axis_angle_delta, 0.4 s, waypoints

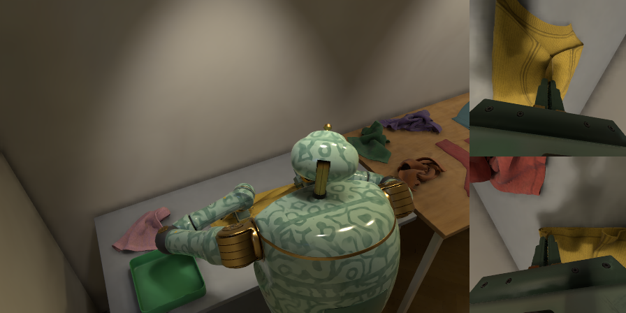R 529 -156 32, 50 6 -86, -85 -10 -51, 4. L 451 153 50, 45 6 -89, 88 10 46, 4. Base. Camera -484 381 1152, 74 -19 -64, -30 -95 -6

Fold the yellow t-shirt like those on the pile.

right position: 0.0 0.0 -0.4; rotation: 0.23 -0.97 -0.03 1.3; gripper: 0.1
left position: -0.1 -0.1 -0.9; rotation: 0.33 -0.94 0.04 0.9; gripper: 0.1
base: 0.0 0.0 0.0
